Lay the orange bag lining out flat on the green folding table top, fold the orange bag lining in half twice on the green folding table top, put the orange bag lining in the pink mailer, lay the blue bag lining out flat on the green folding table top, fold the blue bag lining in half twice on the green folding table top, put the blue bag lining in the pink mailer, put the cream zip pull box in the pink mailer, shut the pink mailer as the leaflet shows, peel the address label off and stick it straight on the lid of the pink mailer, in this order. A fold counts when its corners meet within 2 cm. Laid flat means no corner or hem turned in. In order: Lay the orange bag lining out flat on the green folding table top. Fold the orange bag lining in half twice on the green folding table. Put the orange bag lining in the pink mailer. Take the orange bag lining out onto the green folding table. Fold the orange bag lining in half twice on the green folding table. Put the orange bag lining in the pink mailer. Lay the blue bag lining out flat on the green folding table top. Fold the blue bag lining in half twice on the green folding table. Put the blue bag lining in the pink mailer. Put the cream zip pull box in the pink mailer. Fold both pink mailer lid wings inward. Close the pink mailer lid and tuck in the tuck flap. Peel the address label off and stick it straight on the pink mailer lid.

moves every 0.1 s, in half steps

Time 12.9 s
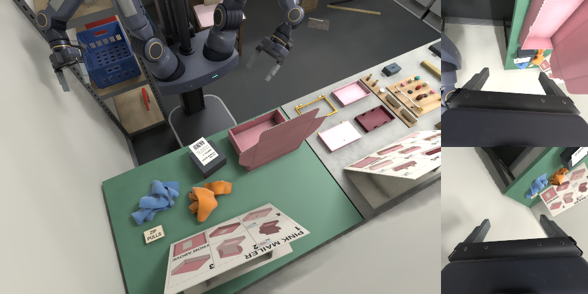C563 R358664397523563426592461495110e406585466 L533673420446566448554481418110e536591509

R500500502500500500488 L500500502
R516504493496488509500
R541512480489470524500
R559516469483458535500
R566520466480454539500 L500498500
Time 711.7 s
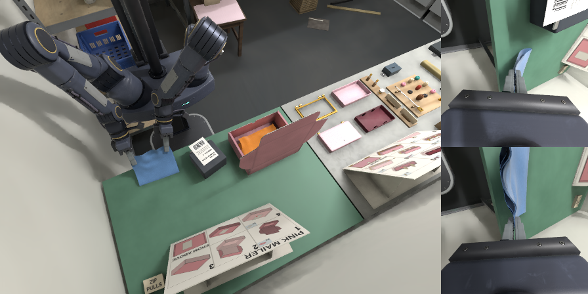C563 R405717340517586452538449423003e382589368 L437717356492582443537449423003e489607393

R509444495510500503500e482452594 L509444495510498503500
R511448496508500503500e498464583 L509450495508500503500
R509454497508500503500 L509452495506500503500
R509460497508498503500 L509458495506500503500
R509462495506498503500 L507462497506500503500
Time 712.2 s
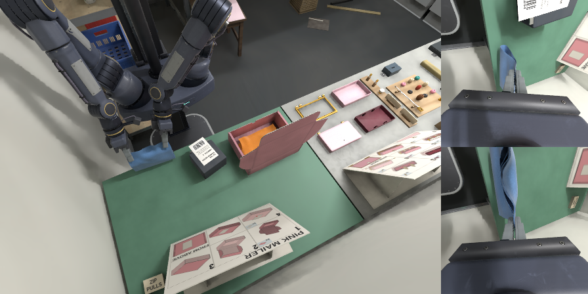C563 R407704339515590459539456419003e383579390 L439704354490585448539456419003e493596406

R509460495504500501500 L507462497506500503500
R509454495506500501500 L509456495506498501500
R507448495508500503500e566500575 L509450495508498501500
R505458495e547502554 L505460497506500503500
R502480498502502502500e519502523
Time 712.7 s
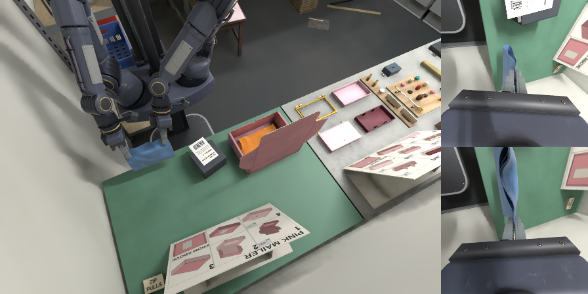C563 R409693337514592464541461417003e398578408 L441693353489588453541461417003e497592414

Re506500503 L500496502
R498500502
hold
L500500502
hold
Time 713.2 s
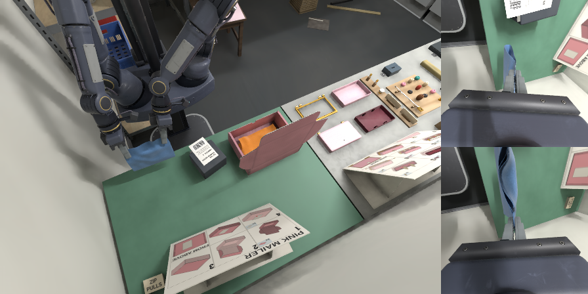C563 R409693337514592464540461417003e399578409 L441693353489588453540461417003e498592414

hold
hold
R500498502
hold
hold
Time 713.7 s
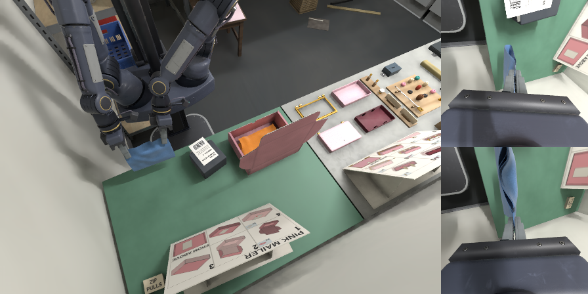C563 R409693337513592464540461417003e399578409 L441693353489588453541461417003e498592414

Re479496493
Re461494488
Re457496487
Re461498488
Re464498486
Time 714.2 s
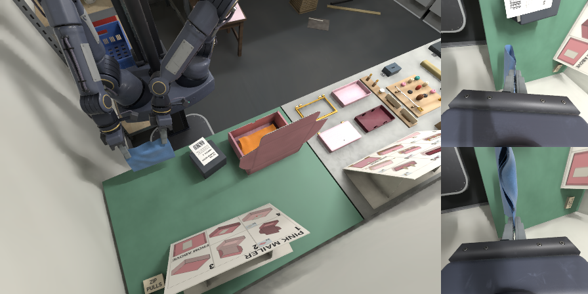C563 R409693337513592464540461417003e390577406 L441693353489588453541461417003e498592414

Re468498487
Re470500487
Re467502489
Re468502487
Re468502487
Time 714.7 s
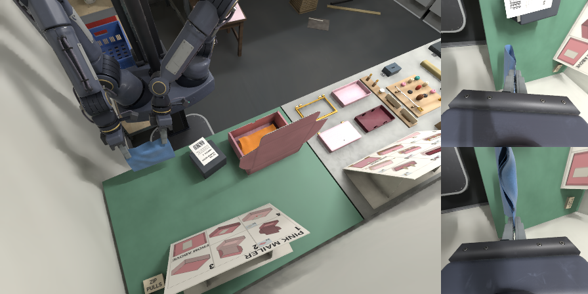C563 R409693337513592464540461417003e382577403 L441693353489588453541461417003e498592414

R506494503e469502491 L506494503
R525480506e479502505 L525480506
R545464509e495498519 L547464511
R561454511e508496528 L565454514498500500500
R569452512498500500500e516496527 L575450515
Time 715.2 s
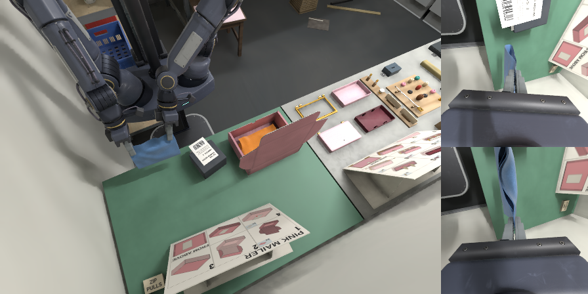C563 R417687338513592463540461417003e378577406 L449687354489587453541461417003e504590423

R577454514e527498524 L581452514498500498500
R581462514498498498500e537498520 L582462517
R590472518 L592470520
R600478521 L600476521500498498500
R604486522498500498500 L604484522
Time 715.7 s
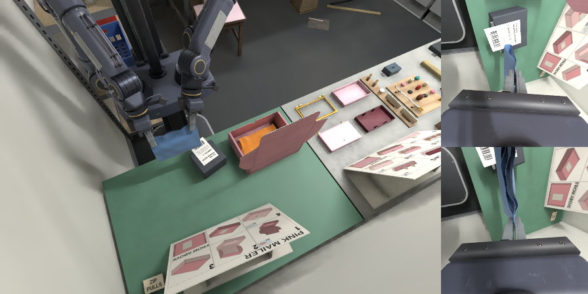C563 R440678342514592462540460418003e390577411 L472677358490587452540460418003e513587445

R606490520 L606488522499500496500
R608494520 L608492522499500496500
R608496518501498496500 L606494522
R605500516e573522509 L603496517501498496500
R601500513499498496500e573526511 L601496515
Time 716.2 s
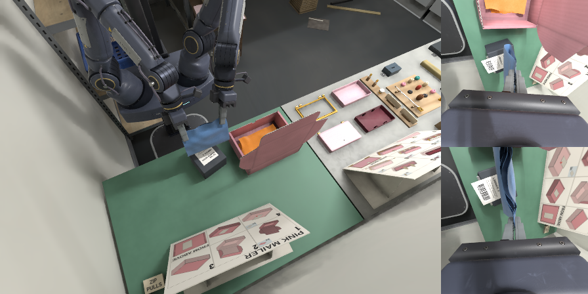C563 R468676347516591462540459418003e410581414 L500676363492587451540458418003e513587460

R599502513499498496500e570528506 L599498515499500496500
R599504511 L597500513499500496500e527518522
R600506509501498496500 L597502511499498494500e547532521
R600508507499498494500 L600504509e561542523
R598506507 L598504509501498496500e563548526
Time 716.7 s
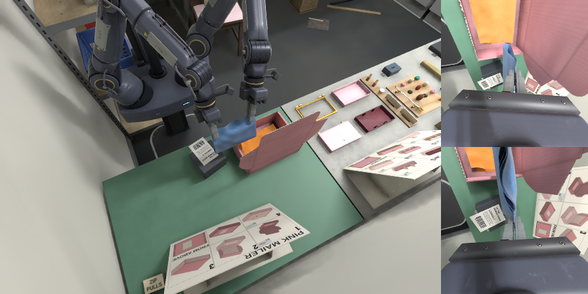C563 R495678350519590461540457419003e428590415 L526676366495587451540456419003e522592466

R596508506499498496500 L596506510501498496500e558550521
R594512506499498496500 L592508508499498496500e546542515
R589518503 L586514505e540538506
R572524503501500496500 L570520503
R561530499499500496500 L559528501501500496500
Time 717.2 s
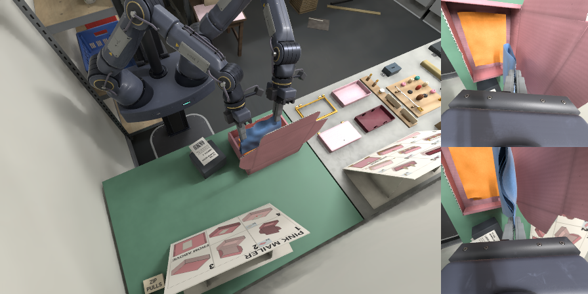C563 R519682351522590461539456419003e443602413 L550680368497587450539455420003e534604469

R551534498 L549532499499500496500
R545540497498498498500 L545536499
R543540496 L541538498498498500500
R537536497 L535534497
R518520499 L518518499
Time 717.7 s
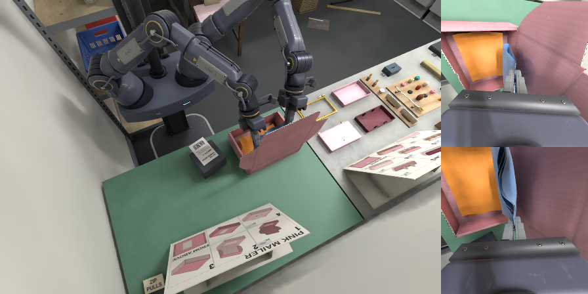C563 R531692350523589460539454420003e453614409 L562689367498586449539454420003e542612468

L504504501
hold
hold
hold
hold
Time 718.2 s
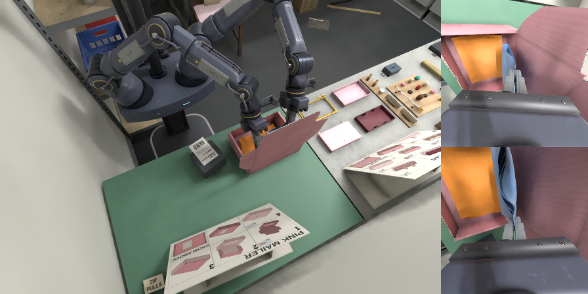C563 R532693350523589460539454420003e453615409 L563690367499586449539454420003e542613468

L496496499
R496496499
L496496499
hold
hold
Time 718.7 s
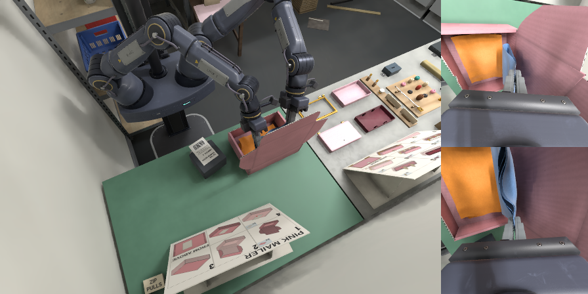C563 R532693350523589460539454420003e453615409 L562690367499586449539454420003e542613467

hold
hold
hold
hold
hold
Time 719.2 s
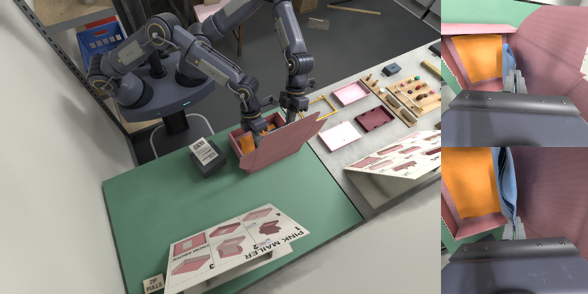C563 R532693350523589460539454420003e453615409 L562690367499586449539454420003e542613467

hold
hold
hold
hold
hold
R494510497496500499500 L499516494496502499500
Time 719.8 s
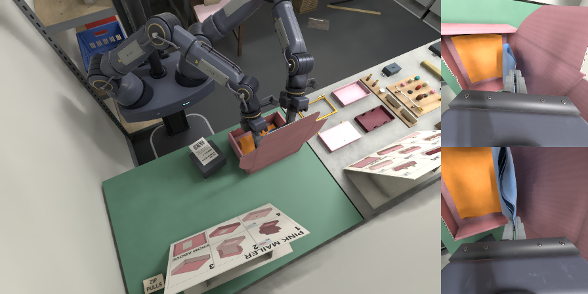C563 R532693350523589460539454420003e453615409 L562690367499586449539454420003e542613467

R493524493492502499500 L502534488494502499500
R493532491492502499500 L504542486492502499500
R495530491492502497500 L504540486492502497500
R493530491494500497500 L502540488494502497500
R495532493494500499500 L501540490494502497500
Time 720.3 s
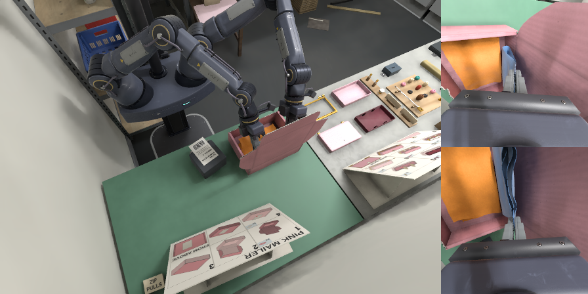C563 R531701347524586455537449423003e455618411 L564700363498583444537449422003e547620466

R497536495 L501538494
R498538500496500499500 L500536500
R493538503 L497536506
R490538511500500500500 L494536511
R489534519504502501500 L491534519502498500500e502504498
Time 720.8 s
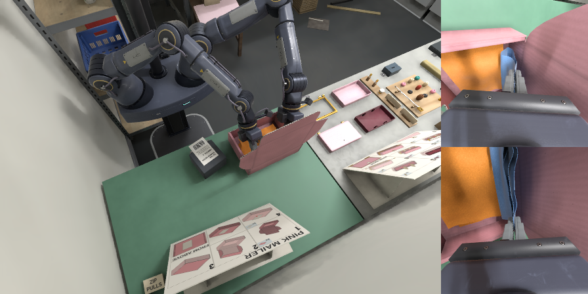C563 R531711347525585453537447424003e458623413 L563710363498582443536447423003e550626465

R484534524506502503500 L488532526506498503500
R482532528506500503500 L486528528506500503500
R481530532506500503500e504508515 L483528532508500503500
R481528534508500503500e502506514 L483526534508500501500
R481524534508500503500 L482524536508500501500
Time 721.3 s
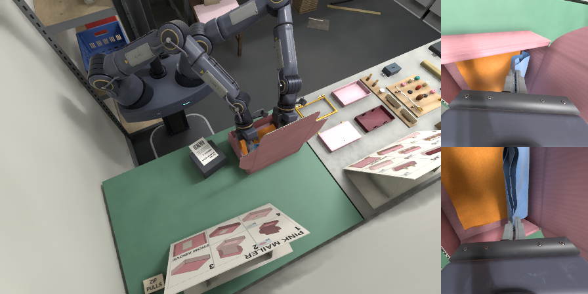C563 R527719355523588457538452421003e459625416 L560718370496585447538452421003e550626466

R481520532506500503500 L485520532506500503500
R483518532506500503500 L485518530506500503500
R483518530506500503500 L486516528
R484514526504500503500 L486512526504500501500
R487508518 L489508519504500501500
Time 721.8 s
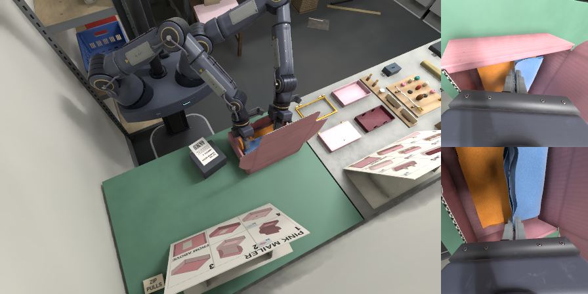C563 R524725362521590462539456419003e458624418 L556724378495587451539456419003e549626469

hold
R496500499
hold
hold
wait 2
R496496501502500500537 L498496502500498500537
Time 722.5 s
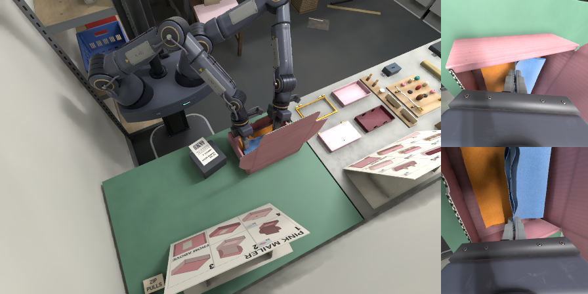C563 R523725363521590462539457419003e458624419 L556724378494587452539457418003e549626469

hold
R496494499 L500496502
L500496502
R500494502 L498494500
R500494502 L496494499
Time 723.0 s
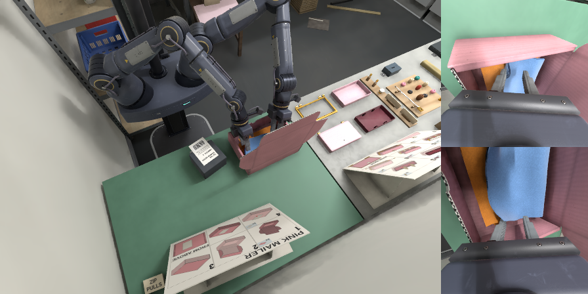C563 R523725363520590463539457419040e458624418 L556723379495587451539457419040e549625469

L496494501
R498492502 L496492501
R495484505498500500500 L495486507
R492474511 L492476511
R490468515 L492468515498500498500
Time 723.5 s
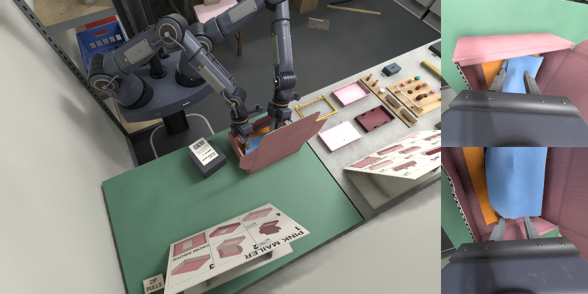C563 R523722364520590462539457419040e457622420 L556721380495587452539457419040e548623470

R489464517498500498500 L490464515
R489462519 L489464517
R489458519498500500500 L489460517498500500500
R487452520498500500500 L489454521496500499500
R487448522496502499500 L487450522e471470530
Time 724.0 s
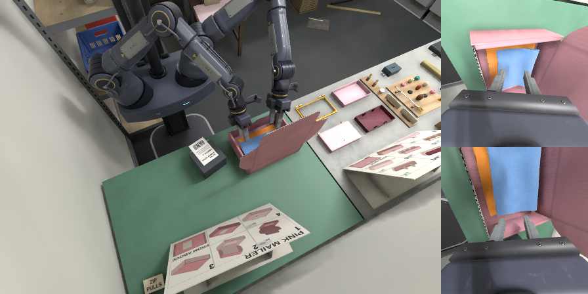C563 R520711369521589461539455420040e452614424 L554711384496586450539455420040e542617477

R486444524 L487446522498502500500e469466530
R487442522498500498500 L489442521496502497500e467468531
R487438520498500498500 L489442523
R487442520496500499500 L487446520498500500500
R490462515 L490464511498500500500
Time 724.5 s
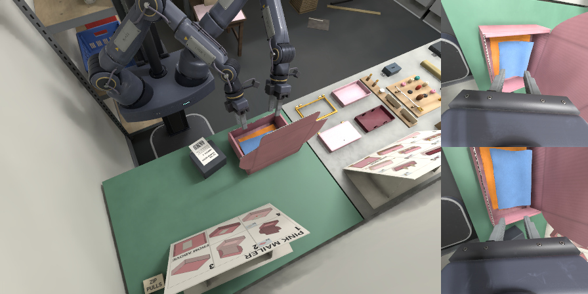C563 R518697374522588458538453421040e444606431 L551697389496585448538453420040e533608485

hold
L498498500
hold
R494498497500502498540
R477498478501512492540
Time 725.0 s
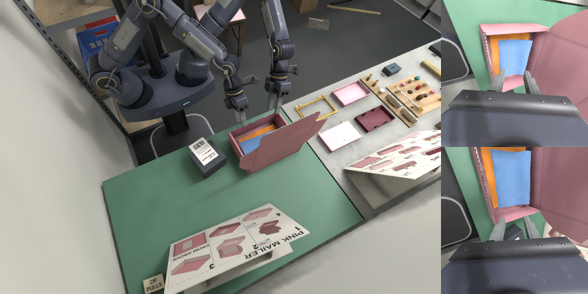C563 R517695375522588458538452421040e443605431 L551695390496585448538453420040e532607486

R458498457504524484540e488488498
R439498434506538477540
R428498424506544473540
R421498417509548469534
R419498417509548469500
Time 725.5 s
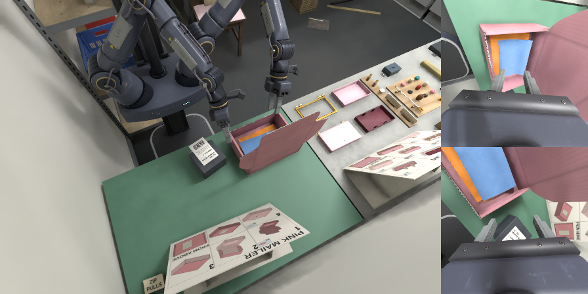C563 R502695358525586455500453412080e439600427 L551695390496585448538453420040e532607486

R421498417506548471500
R423498418506546473500
R424500416506542475500
R422504415506538477500
R422506415505534481500
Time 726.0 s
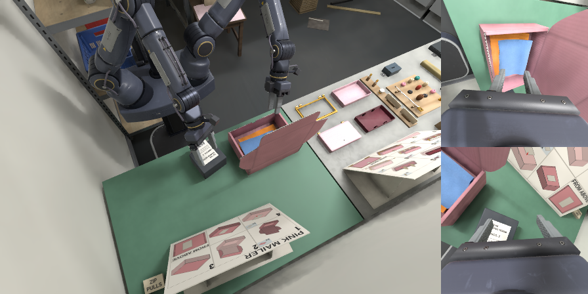C563 R483695336527582450456464418096e435594414 L551695390496585448538453420040e532607486

R424506416505532483500
R428506416505528483500
R426508416504524484500
R426508414504524484500
R428508416504524486500
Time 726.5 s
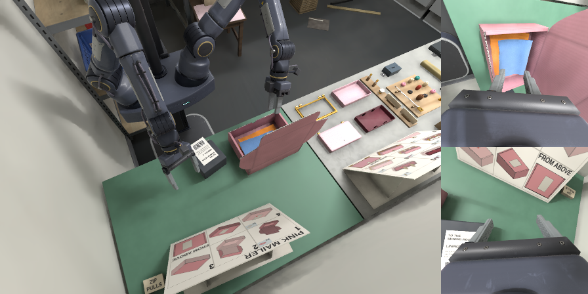C563 R464698314526581447432476431096e426592391 L551695390496585448538453420040e532607486

R426510416504524486500
R426510414502522486500
R426508414502524484500
R426508414502524484500
R431512411504524484500
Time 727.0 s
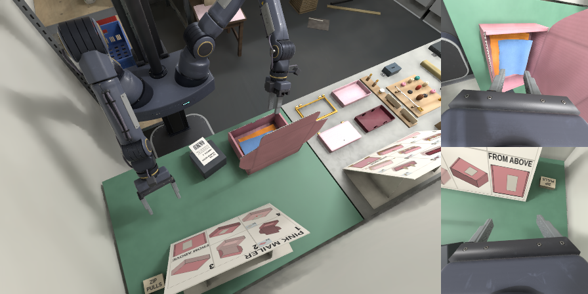C563 R446700291524579444416488446096e411594370 L551695390496585448538453420040e532607486

R437516408504522486500
R448520403504520486500
R458526401502518488500
R471530399502518488500
R483534398501516490500e511572441
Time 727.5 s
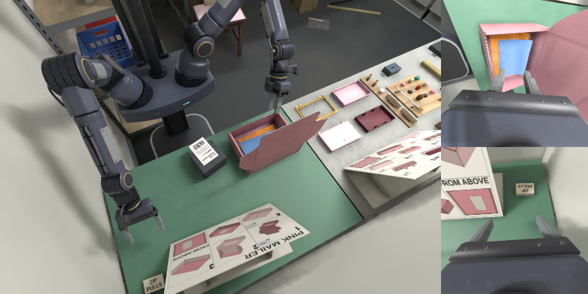C563 R434707266523578442407499462096e403605353 L550695390496585448538453420040e532607486

R490538393501514490500e521584442
R497538398501512492500e524590447
R499532413501510494500
R498526431501508496500
R500514460
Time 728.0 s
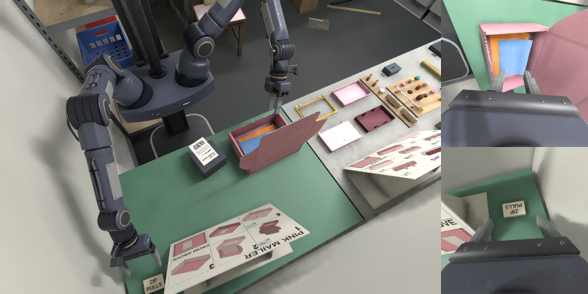C563 R432716241522578441404506473096e408627340 L550695390496585448538453420040e532607486

R500504488498502498500
hold
hold
R506512487499496504500
R514530474499494506500
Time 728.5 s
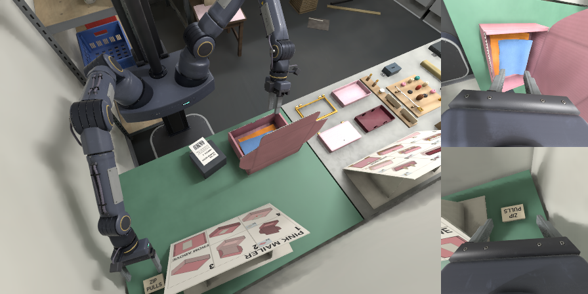C563 R433717238522578441404506473096e408630339 L550695390496585448538453420040e532607486

R518544464499492508500
R515542466499492508500
R512540474499494506500
R509536481499496504500
R504532486
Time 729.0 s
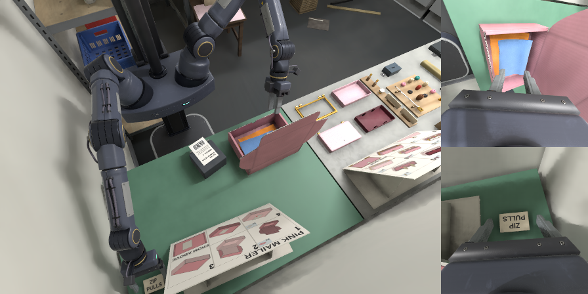C563 R437728230520579442406500467096e411649334 L550695390496585448538453420040e532607486

R503530490
R501520496
hold
hold
R498500502500500500496
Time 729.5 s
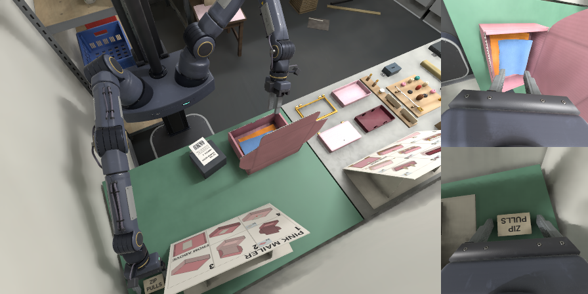C563 R437733229520579442406500467096e411655334 L550695390496585448538453420040e532607486

R498498502
hold
hold
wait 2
R498498502500500500496
R498498502500500500496
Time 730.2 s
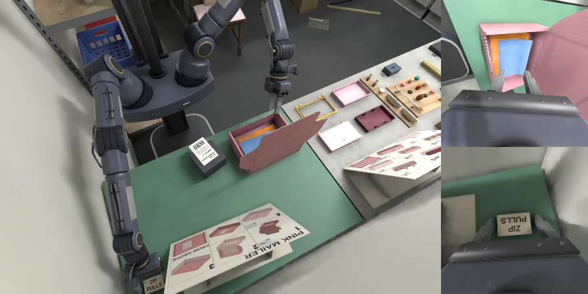C563 R437733229520579442406500467089e411655334 L550695390496585448538453420040e532607486

R498498502500500500496
R498498502500500500496
R498498502500500500496
R498498502498500500496
R498498502498500500496
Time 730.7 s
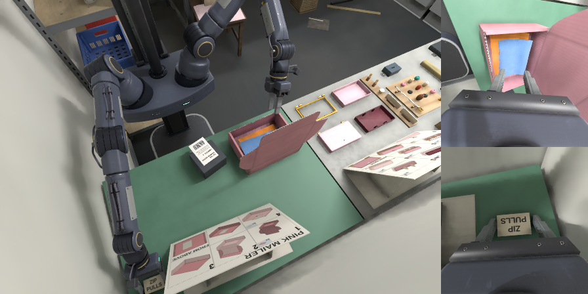C563 R437733229520579442406500467080e411655334 L550695390496585448538453420040e532607486

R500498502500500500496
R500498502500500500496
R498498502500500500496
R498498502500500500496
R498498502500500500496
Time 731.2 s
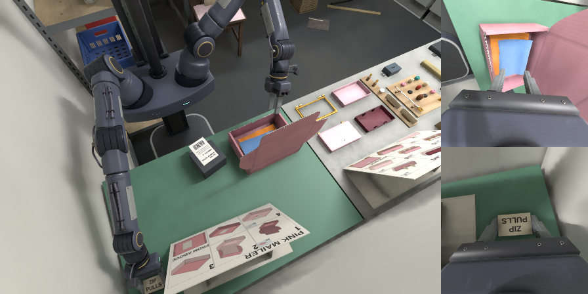C563 R437732229520579442406500467070e411655334 L550695390496585448538453420040e532607486

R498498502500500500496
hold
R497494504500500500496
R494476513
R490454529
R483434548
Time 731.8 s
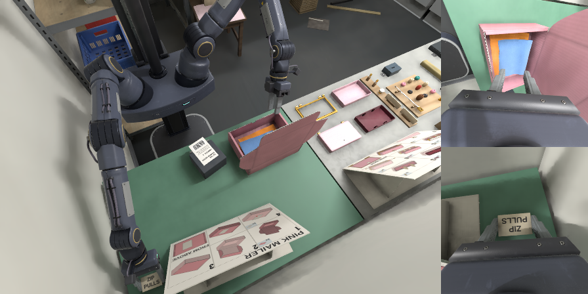C563 R436727232520579442406500467070e411647335 L550695390496585448538453420040e532607486

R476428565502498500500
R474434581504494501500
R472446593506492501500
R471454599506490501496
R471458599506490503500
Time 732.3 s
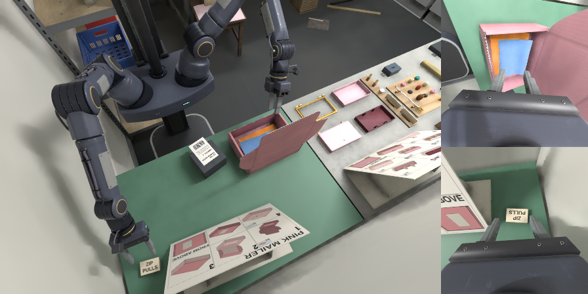C563 R430712254523580445408500461065e403617344 L550695390496585448538453420040e532607486

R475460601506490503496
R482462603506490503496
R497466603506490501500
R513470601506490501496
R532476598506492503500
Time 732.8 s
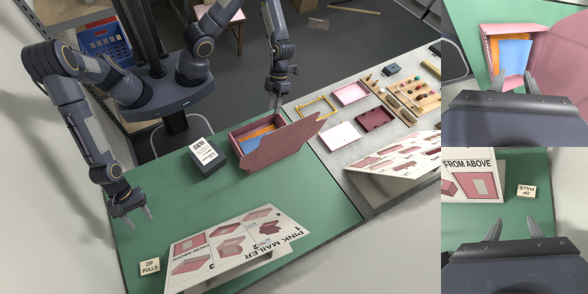C563 R429702281526583450412500453054e395598358 L550695390496585448538453420040e532607486

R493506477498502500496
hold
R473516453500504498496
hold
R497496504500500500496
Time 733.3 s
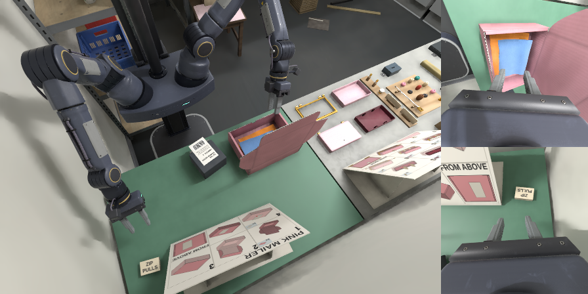C563 R428704275526582449411500454042e394599356 L550695390496585448538453420040e532607486

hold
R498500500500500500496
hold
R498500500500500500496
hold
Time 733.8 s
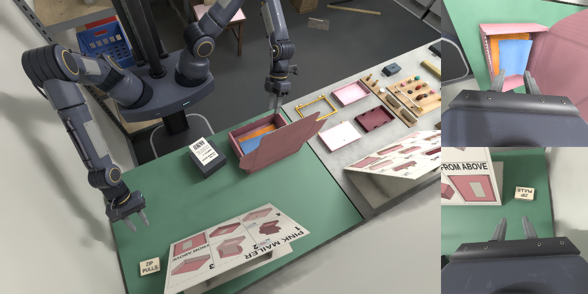C563 R428704275526582449411500454034e394599356 L550695390496585448538453420040e532607486

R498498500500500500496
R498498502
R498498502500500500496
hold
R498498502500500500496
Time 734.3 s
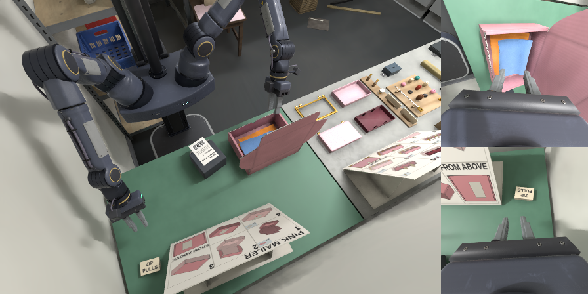C563 R428704275526582449411500454022e394599356 L550695390496585448538453420040e532607486

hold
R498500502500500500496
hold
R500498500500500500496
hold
